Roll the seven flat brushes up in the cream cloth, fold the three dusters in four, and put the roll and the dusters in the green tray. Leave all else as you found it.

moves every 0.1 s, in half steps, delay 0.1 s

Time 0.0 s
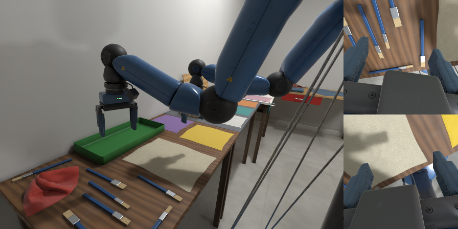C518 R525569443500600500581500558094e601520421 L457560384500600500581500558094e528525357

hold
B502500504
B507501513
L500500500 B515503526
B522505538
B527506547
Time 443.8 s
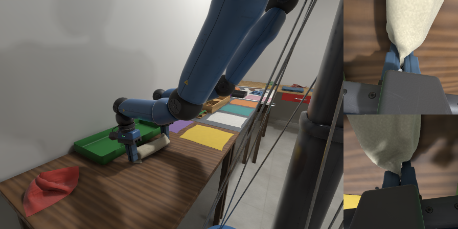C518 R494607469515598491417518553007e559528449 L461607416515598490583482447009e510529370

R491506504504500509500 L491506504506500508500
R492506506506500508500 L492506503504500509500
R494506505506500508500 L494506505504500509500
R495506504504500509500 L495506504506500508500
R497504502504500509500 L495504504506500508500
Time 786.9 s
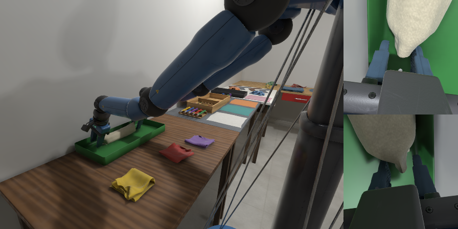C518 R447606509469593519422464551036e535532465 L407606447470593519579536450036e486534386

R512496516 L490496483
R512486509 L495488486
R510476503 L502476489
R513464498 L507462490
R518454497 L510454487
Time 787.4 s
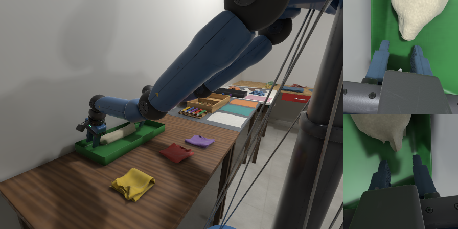C518 R450602512469593519422464551036e539536465 L406602443470593519578536449036e487537383

R521450494 L514450485
R518452494 L515452486
R512462493 L510462490
R508474497 L506476495
R503488498 L502488499
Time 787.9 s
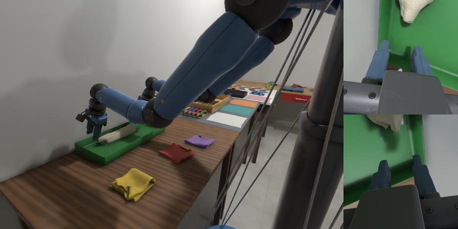C518 R454591511469593519422464551036e543540463 L409591440469593519578536450036e490540380

L500496500
hold
hold
R508498497497508500500 L505498496502492499500
R516498491496516501500 L511498492502486496500
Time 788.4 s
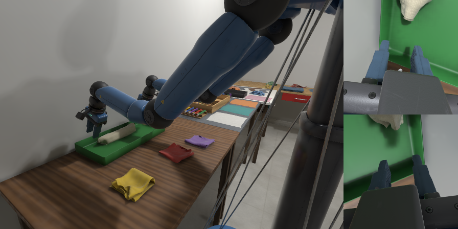C518 R454589511469593519422464551036e543540463 L409589440470593519579536450036e491541380

R526498485494520499500 L521498484501482494500
R536496478494522499500 L527496480501480494500
R545496474493524500500 L535496474502478493500
R552496469492526499500 L540496470504476492500
R558496467492526499500 L544496469504474492500
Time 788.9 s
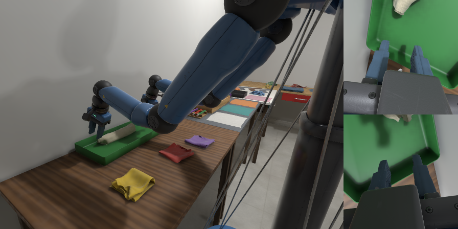C518 R464589505473594519435468568036e551547458 L416589434472595516589532467036e496546376

R558496464492528499500 L546496468502474493500
R557498465492528499500 L545498467502474493500
R557500465492528499500 L545500467501474492500
R558502464492530499500 L547502465501472492500
R560502463492534499500 L548502464501468492500
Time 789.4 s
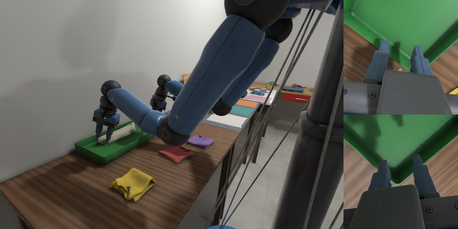C518 R478588497478596519453473584036e560553452 L427588426474596512596527489036e503551371

R564504462493536498500 L551504462500466493500
R567508460492536496500 L556506458500466493500
R569510456492536496500 L561508457501464492500
R569510456493536498500 L559508459501464492500
R571512457493536498500 L558510457500466493500
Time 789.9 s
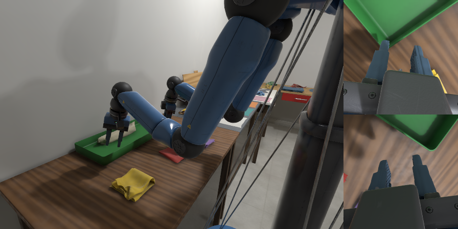C518 R496590485486597518484480597036e573558445 L442589415479598505596520521036e514556364

R568512457492536496500 L558510457500466493500
R563512461492536496500 L556510461500466493500
R560512463493534498500 L551512465500468493500
R560514463495530496500 L547514465498470494500
R559514461495528494500 L547514465498472494500
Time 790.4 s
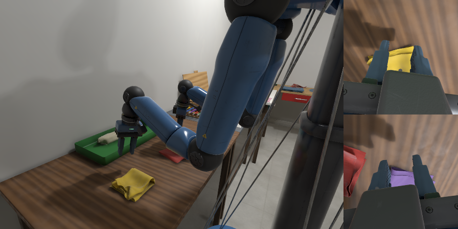C518 R515593473495599515520487597036e591561437 L459593403485599499584514553036e526560354

R557516463495526494500 L548516467495474494500
R557518465498524494500 L548520467495474494500
R553518468498524494500 L543520468496474495500
R546516471496522495500 L537516473496476495500
R533512478496520495500 L527512482496480495500
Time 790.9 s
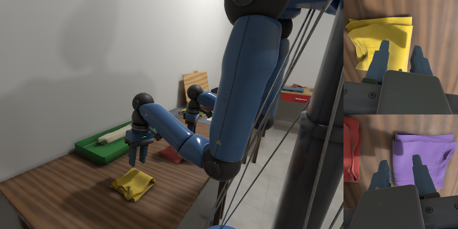C518 R531598463503599512542488590036e604561433 L471598394491599492568512572036e535561347

R522508486499516496500 L517508490498484497500
R511504494500510497500 L508506494499490498500
L503502498
hold
hold
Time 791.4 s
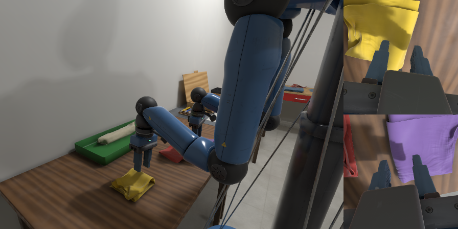C518 R535599460507599511551487585036e606560433 L474599392494599490561512579036e536561346

R500506500
R500512500
R500520500
R500528500498502501500
R502530499
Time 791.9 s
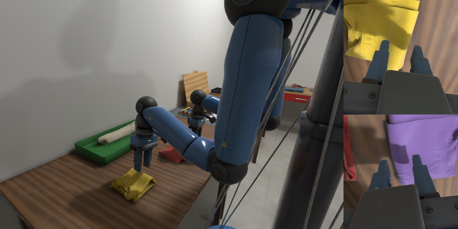C518 R535603460507599511551487585036e606560433 L474599392494599490561512578036e536561346

R500528500
R499522498
R500516500500502500500
R500508500
hold
